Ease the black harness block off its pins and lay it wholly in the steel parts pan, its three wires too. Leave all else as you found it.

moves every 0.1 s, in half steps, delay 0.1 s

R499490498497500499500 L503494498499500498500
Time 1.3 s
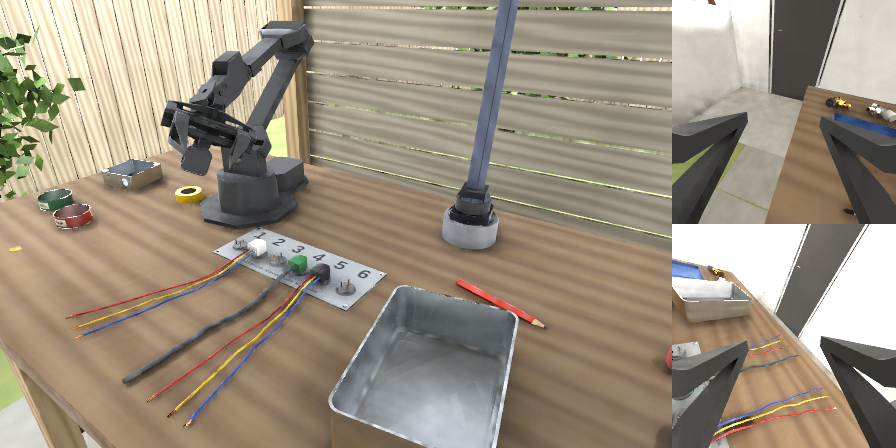C527 R451556409516525404413458475066 L677563315472528408404500529066

R500494490501502497500
R503498479506504491500
R508508468513506487500
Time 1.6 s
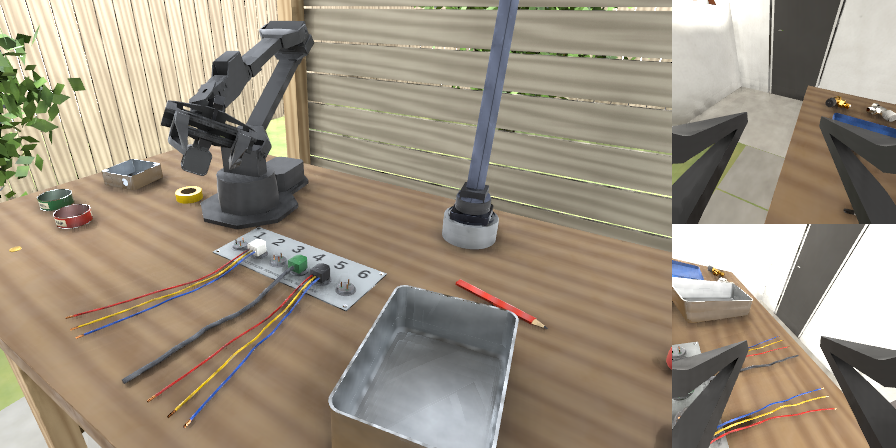C527 R451556409515525405412459475066 L677563315472528408404500529066

R514510459518508480500
R520516458522512478500
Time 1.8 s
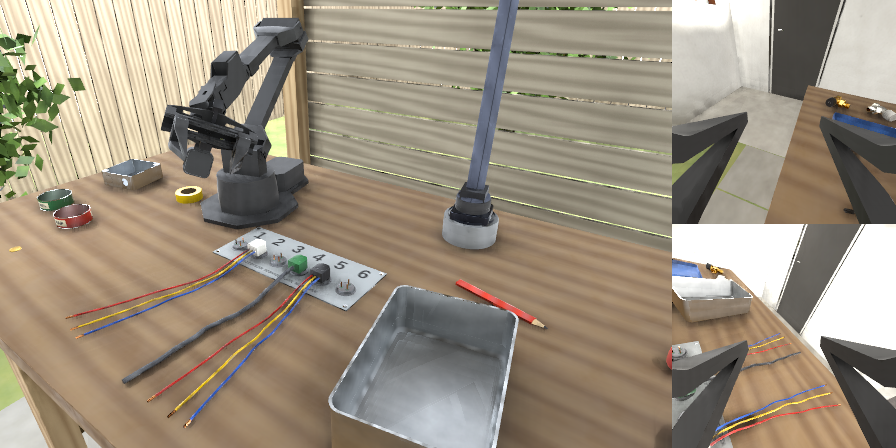C527 R452558407515530406411464474066 L677563315472528408404500529066

R527520458523516477500
R537522463524520479500
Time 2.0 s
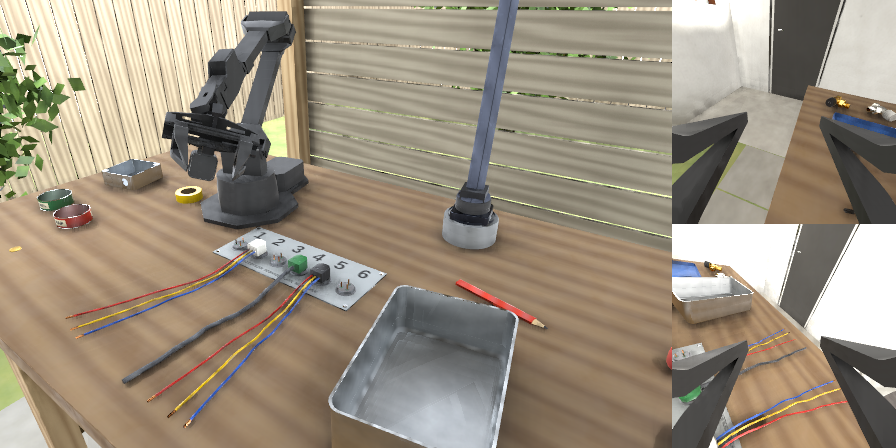C527 R453561404514536408408471475066 L677563315472528408404500529066

R545524470524524479500
R548524478527528479500
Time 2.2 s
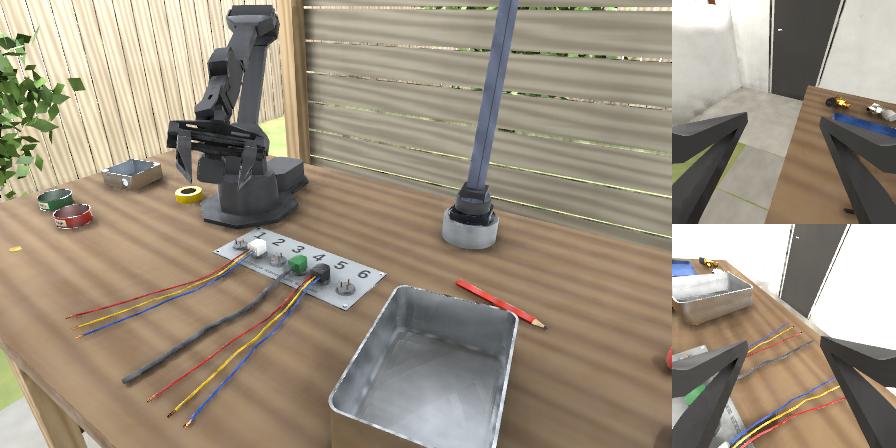C527 R456564401511542410405479478066 L677563315472528408404500529066

R548524485527532482500
R548522492528534484500
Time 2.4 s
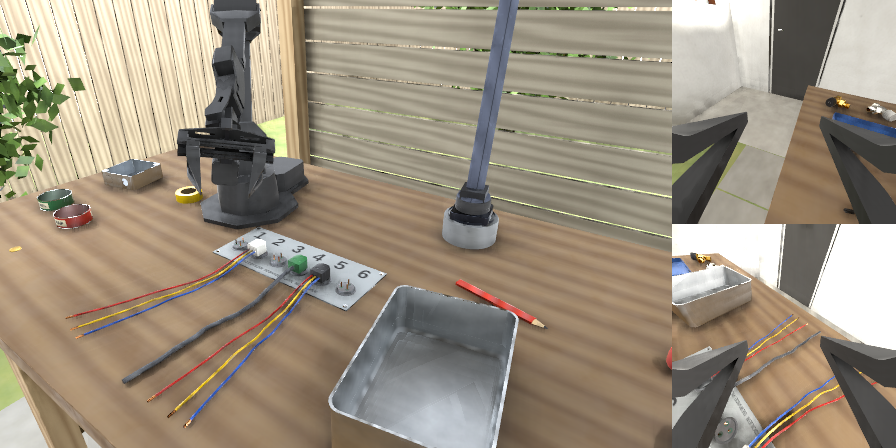C527 R460567400507548413402485483066 L677563315472528408404500529066

R552518499529536485478
R555514504527538487500
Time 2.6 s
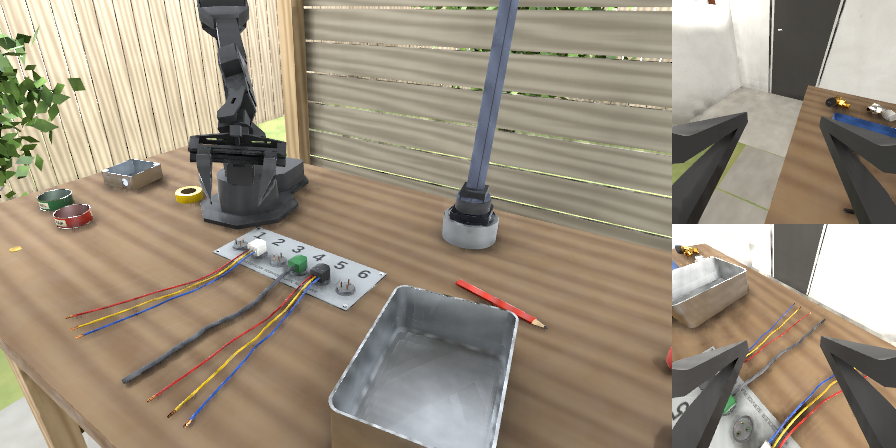C527 R463570400502556417401491492066 L677563315472528408404500529066

R561512507525540488500
R563512511524540486500
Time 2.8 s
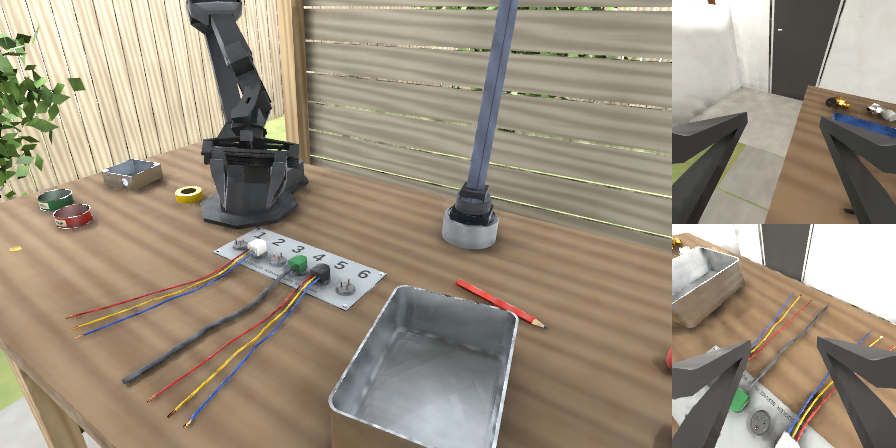C527 R467573401495563422400494502051 L677563315472528408404500529066

R563512511523540487500
R564514510523540487500
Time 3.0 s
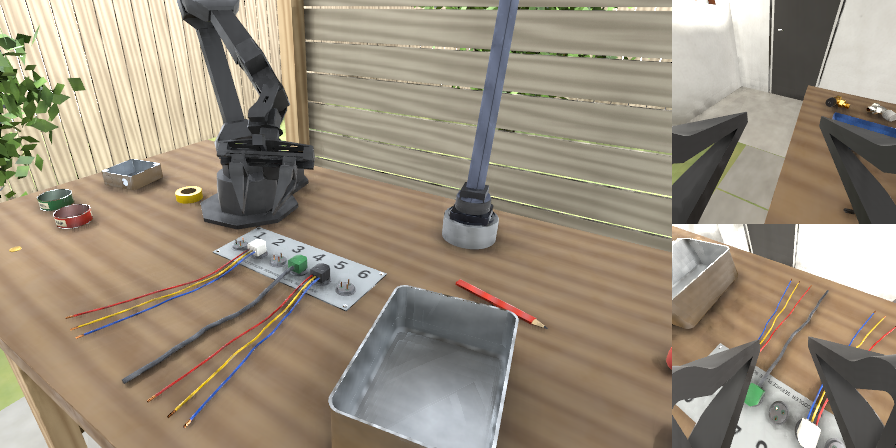C527 R472575402489568428401497512044 L677563315472528408404500529066

R566516508521540488500
R569518506520538487500
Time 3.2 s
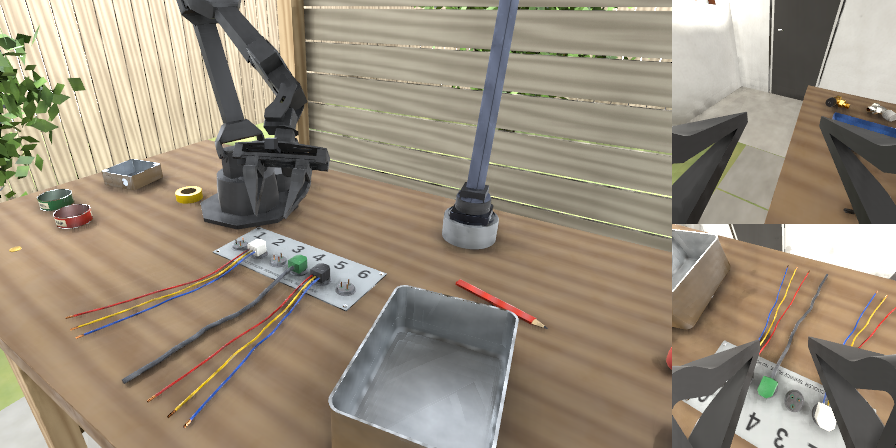C527 R476577403483573434403498523044 L677563315472528408404500529066

R571520505517538486500
R569524502516536484500
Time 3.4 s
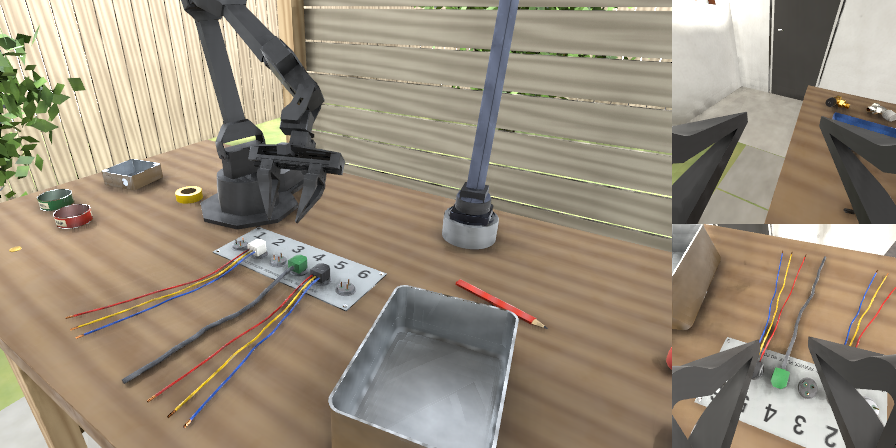C527 R481579404479578441406499533044 L677563315472528408404500529066

R565528497514534485500
R560536493514530485500
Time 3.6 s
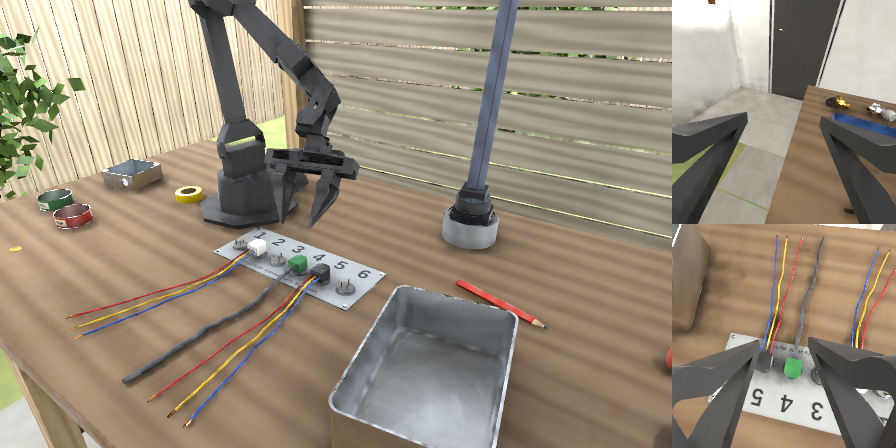C527 R486582405476581447409501542044 L677563315472528408404500529066

R553544489514526488500
R541546489513522491500
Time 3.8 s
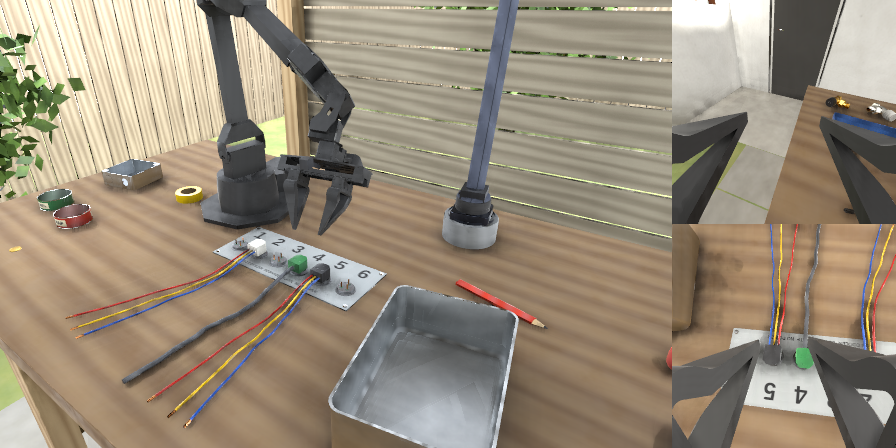C527 R489585405474584453413501550044 L677563315472528408404500529066

R528544488510518493500
R517532489507514496500
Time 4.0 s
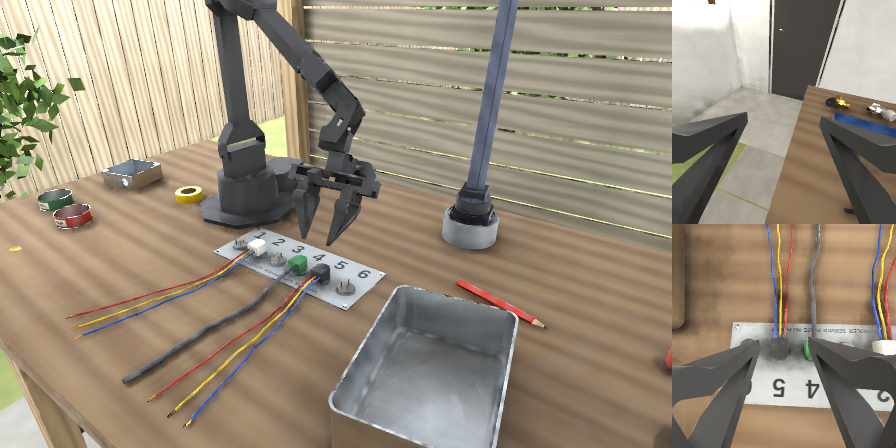C527 R492590405473587458416500555044 L677563315472528408404500529066

hold
hold
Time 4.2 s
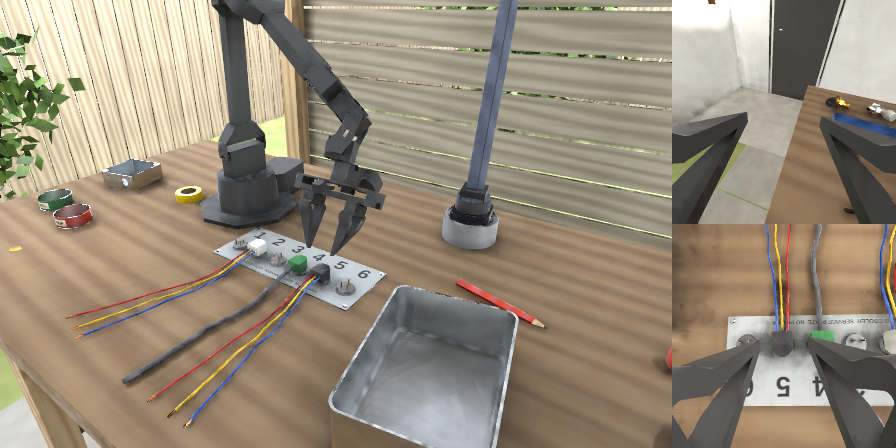C527 R493594405471588461418498557044 L677563315472528408404500529066

hold
R508492490
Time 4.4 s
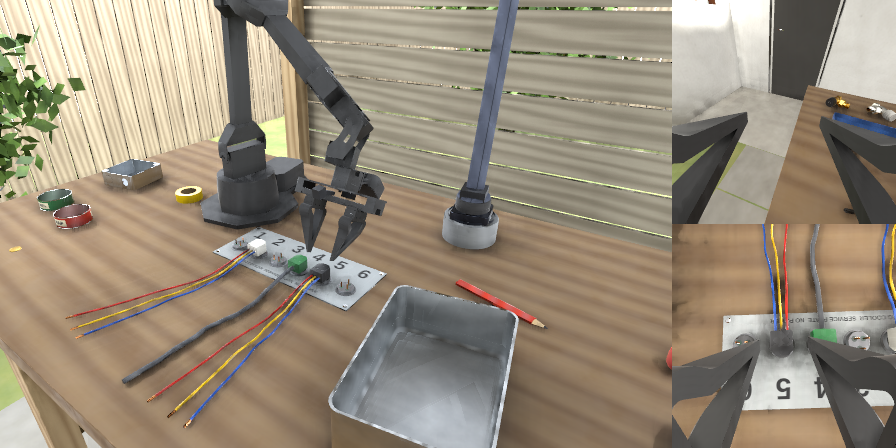C527 R493594405471588462419498558044 L677563315472528408404500529066

R506502491
R504516495495502496500
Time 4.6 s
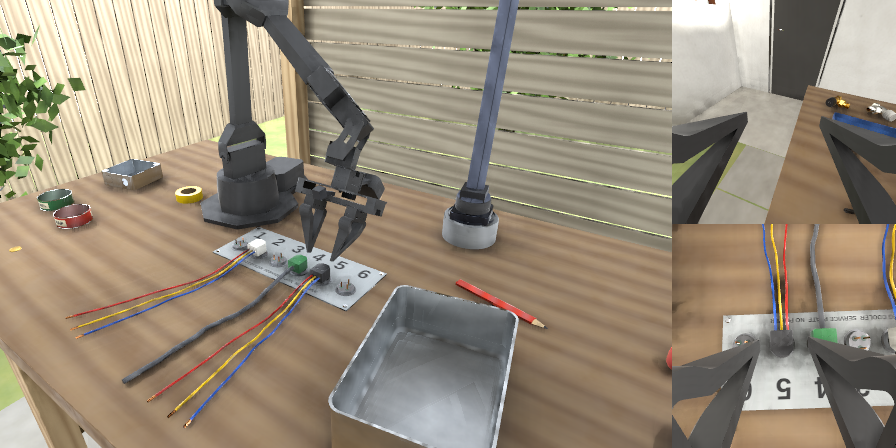C527 R493595405471588462419498558044 L677563315472528408404500529066

R500526493495504496500
R494534494
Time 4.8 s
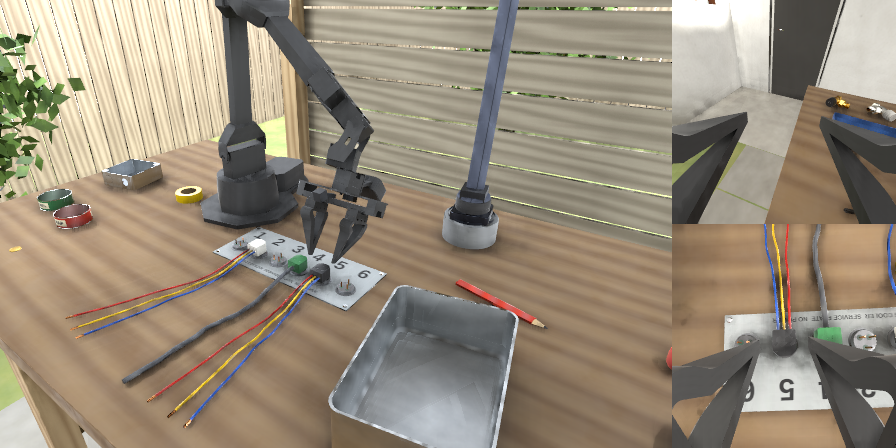C527 R493596404472588461419500559044 L677563315472528408404500529066

R494532492
R494528492
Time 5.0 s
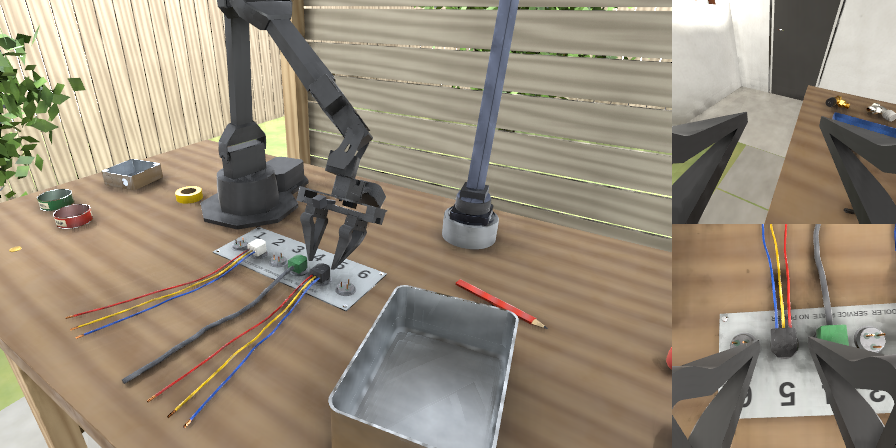C527 R493599404472588461420500559044 L677563315472528408404500529066

R496518493
R497510495
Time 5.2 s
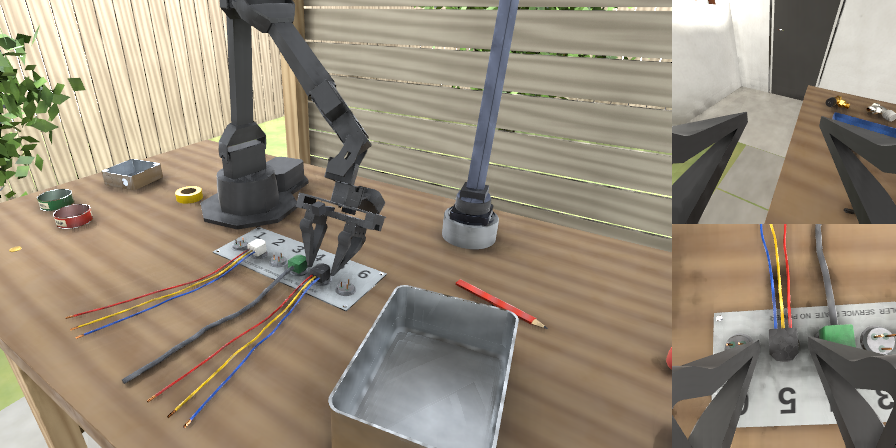C527 R493602404472588461420500560044 L677563315472528408404500529066

hold
hold
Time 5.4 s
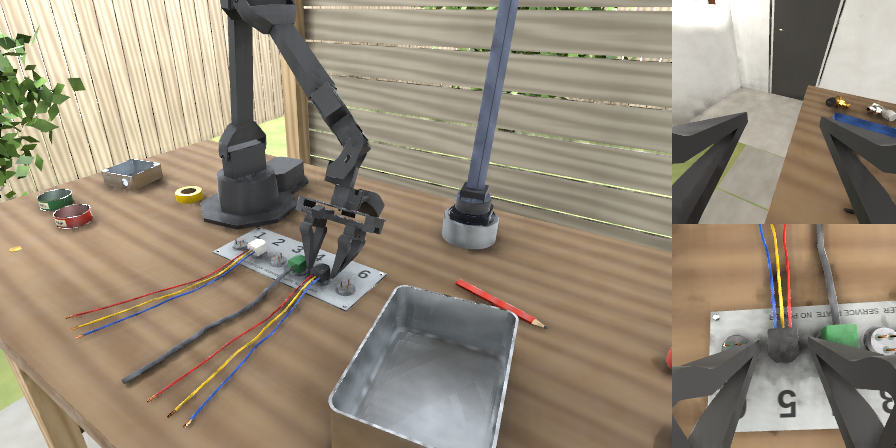C527 R493602403472588461419500559044 L677563315472528408404500529066

R506494498497502499490
R513490498498502497460
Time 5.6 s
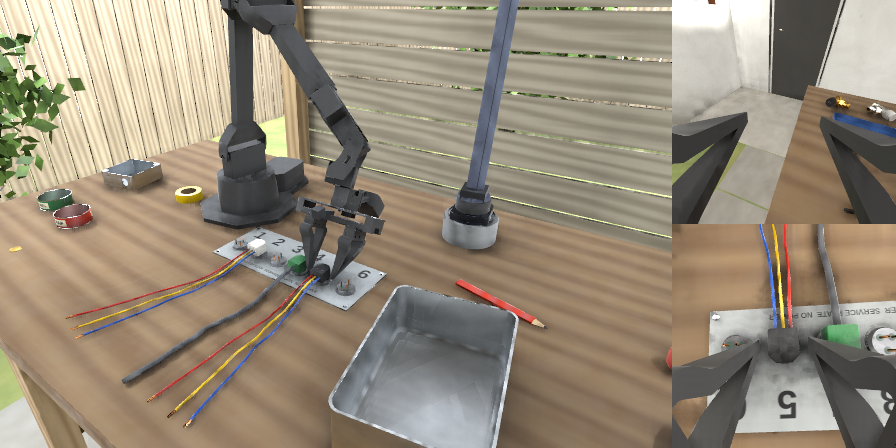C527 R493602403472588461420500559039 L677563315472528408404500529066

R516488499498502497461
hold
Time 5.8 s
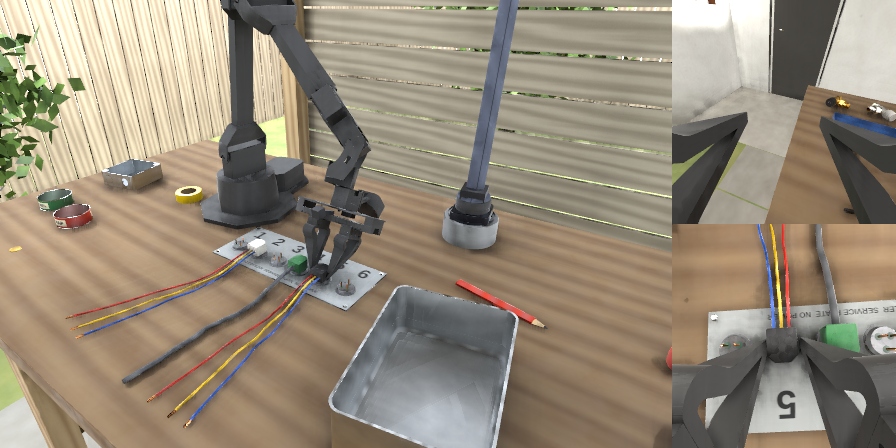C527 R493602404472588461420500560025 L677563315472528408404500529066

hold
R515486497
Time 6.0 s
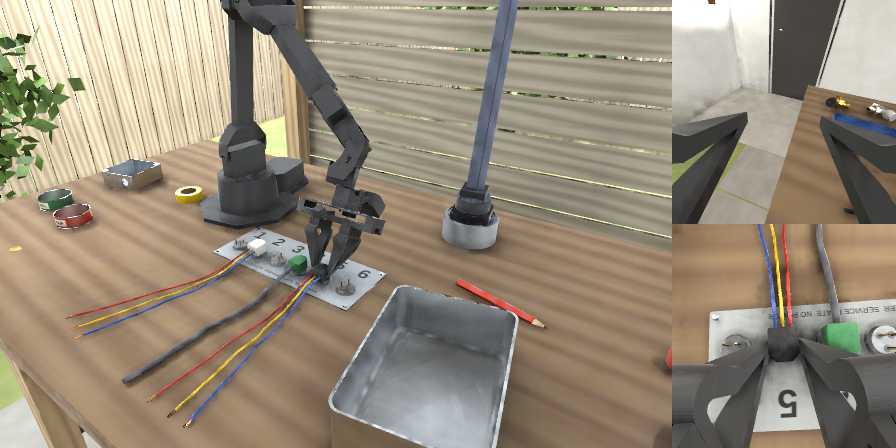C527 R493602404471588462420500560025 L677563315472528408404500529066

R514478488498498494500
R514468481496498491500
R516460477487496485500
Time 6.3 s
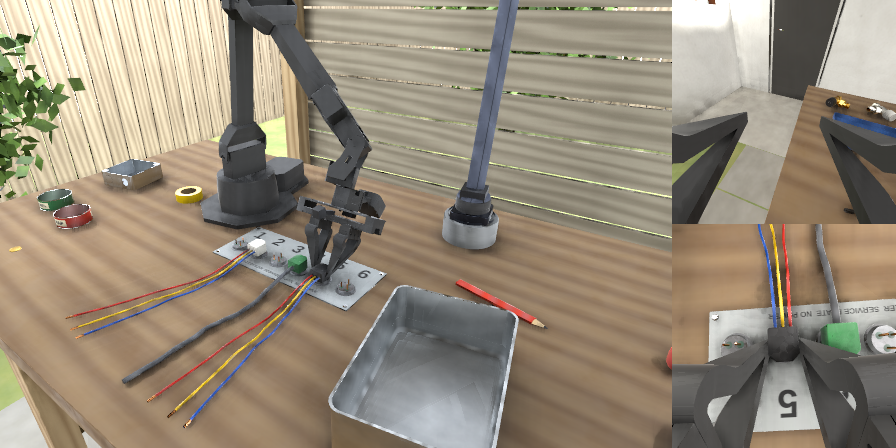C527 R493602404471588462420500560025 L677563315472528408404500529066

R519454475476498482500
R519452475473498492500
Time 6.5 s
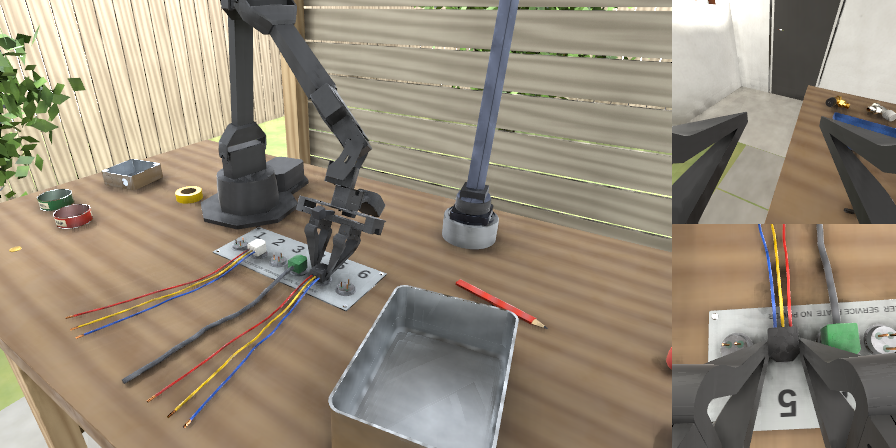C527 R493602404473589463420501560025 L677563315472528408404500529066

R518452476475496505500
R518452476490496509500
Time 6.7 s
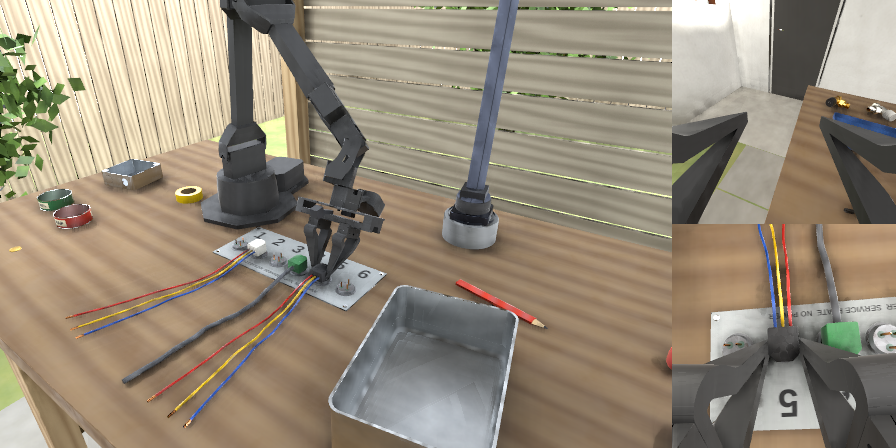C527 R493602404473587459421504561025 L677563315472528408404500529066

R518454476503496508500
R518456476507496493500
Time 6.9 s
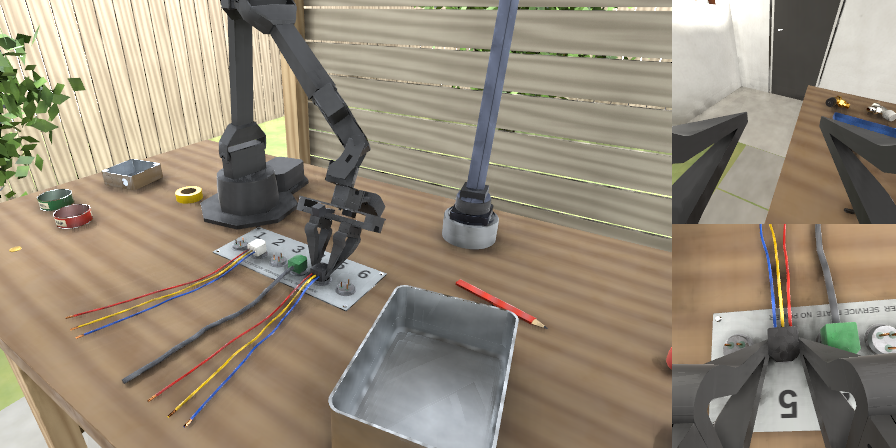C527 R493601404470586459420500560025 L677563315472528408404500529066

R519456475503498479500
R519458475487498473500
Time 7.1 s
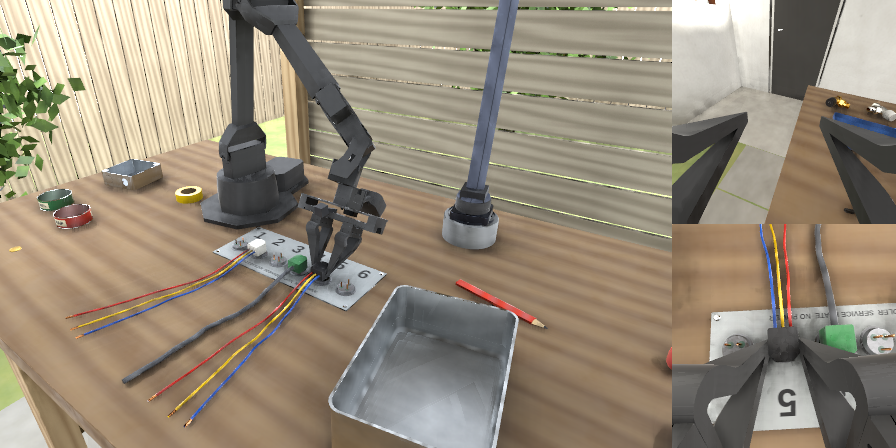C527 R493601404469588464420496559025 L677563315472528408404500529066

R519458475473498477500
R518458476467496494500
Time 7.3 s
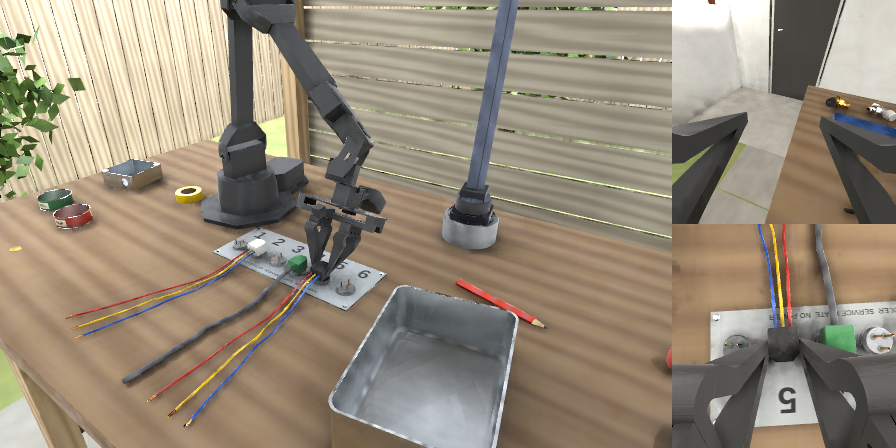C527 R493601404473590464420500561025 L677563315472528408404500529066

R518458476471496507500
R518458476489494512500
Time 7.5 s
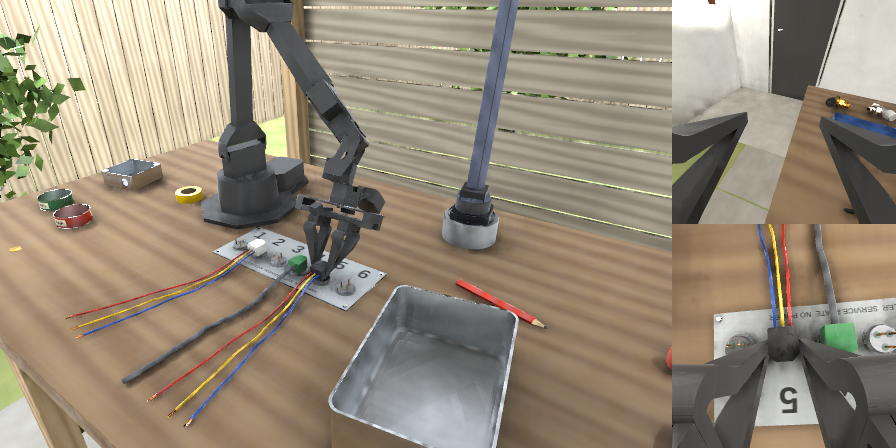C527 R493601404473587459421504561025 L677563315472528408404500529066

R516464477504496507500
R510478483511498495500
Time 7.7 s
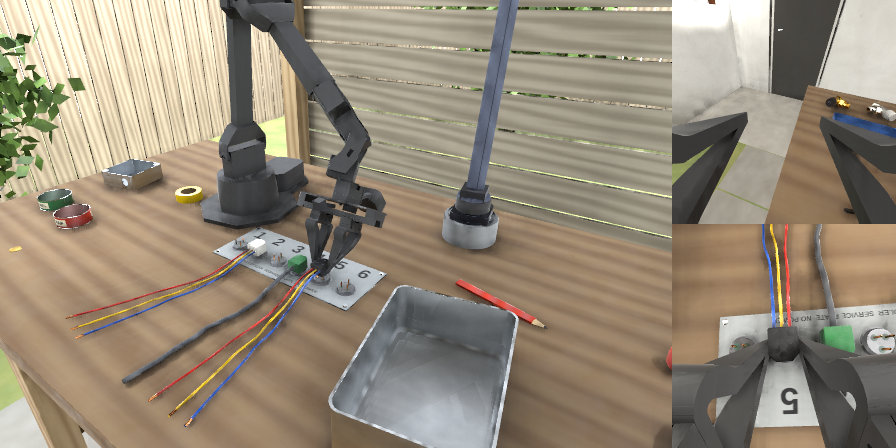C527 R494598402470585456419502559025 L677563315472528408404500529066

R508484487506500484500
R507486488499502481500
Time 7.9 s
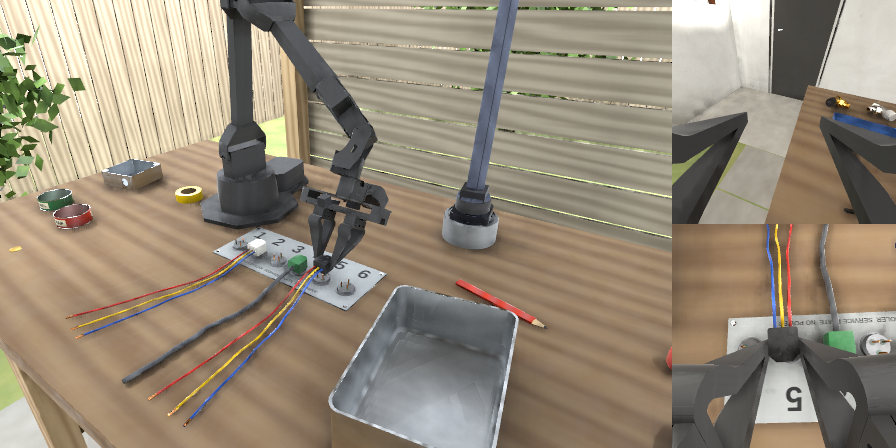C527 R494597402470587460419499558025 L677563315472528408404500529066

hold
hold
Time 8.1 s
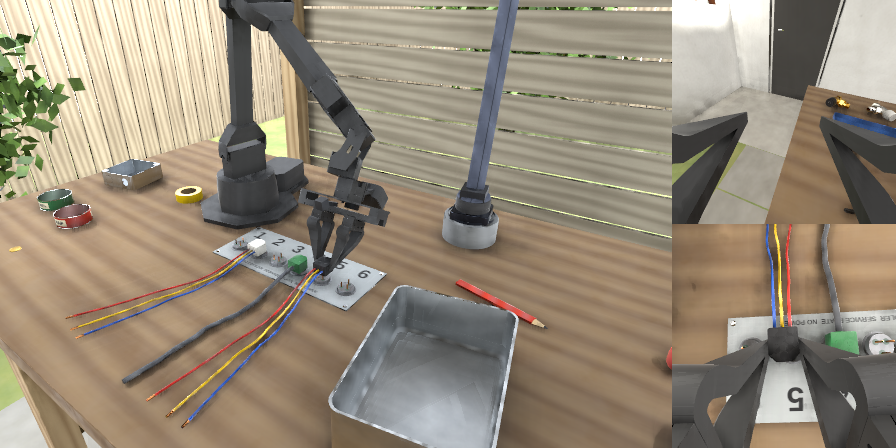C527 R495597401474588460419503559025 L677563315472528408404500529066

R502484496
R501482494
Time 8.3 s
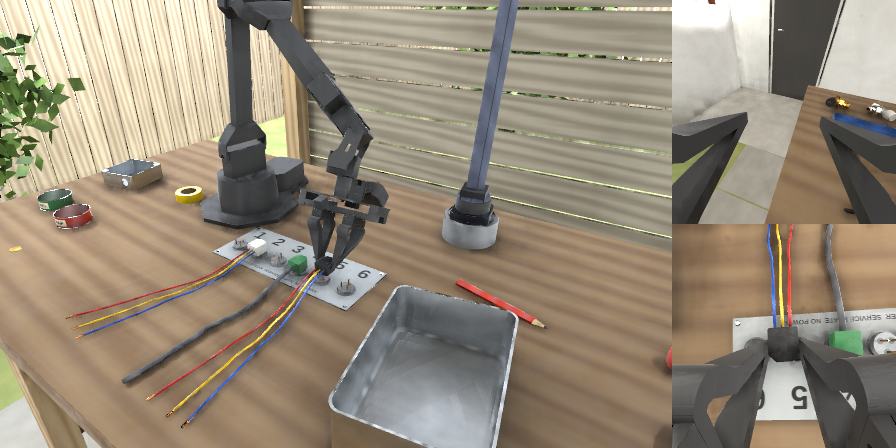C527 R495597401475588460419504559025 L677563315472528408404500529066

R499470496498498497500
R499452496
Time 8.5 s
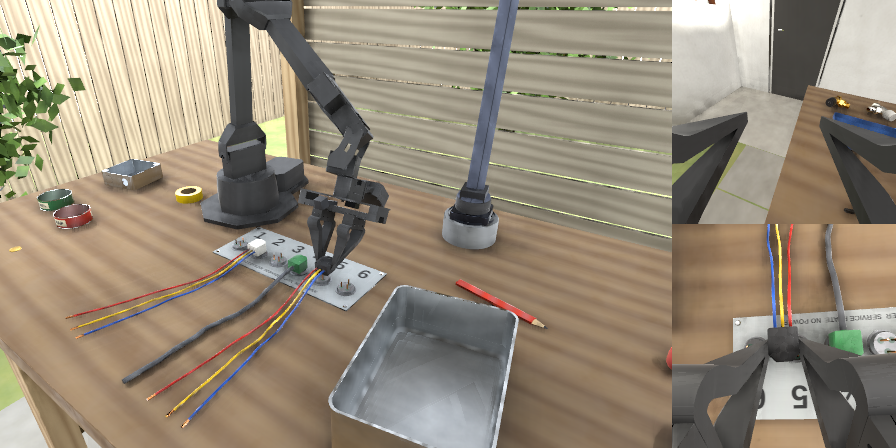C527 R495597401475589460419504559025 L677563315472528408404500529066

R498422494496494498500
R499392488492492496500
